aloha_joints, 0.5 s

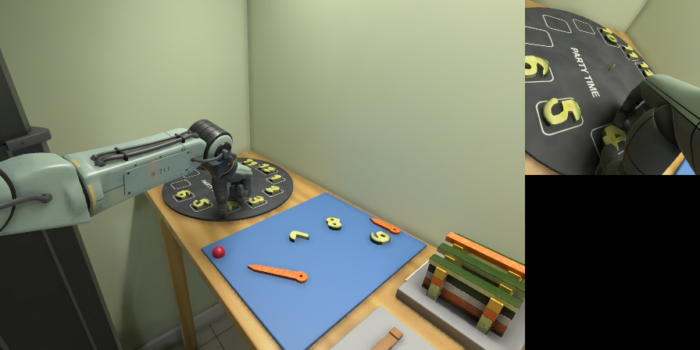R joints -71 -16 105 16 -54 -27, 138 375 868, 0 2 -100, -5 100 2, 16, tips 22 31 129, 23 80 130, 8 53 80, -13 50 71. Torso joints 827. Base. Camera 415 -185 1270, -28 85 -44, 95 32 0
[-1.246, -0.280, 1.829, 0.285, -0.940, -0.475, 0.14, 0.022, 0.031, 0.129, 0.023, 0.080, 0.130, 0.008, 0.053, 0.080, -0.013, 0.050, 0.071, 0.827, 0.000, 0.000, 0.000]

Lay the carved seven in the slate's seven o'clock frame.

[-1.246, -0.286, 1.890, 0.271, -0.991, -0.450, 0.27, 0.021, 0.021, 0.131, 0.021, 0.091, 0.131, 0.008, 0.053, 0.087, -0.013, 0.049, 0.078, 0.827, 0.000, 0.000, 0.000]
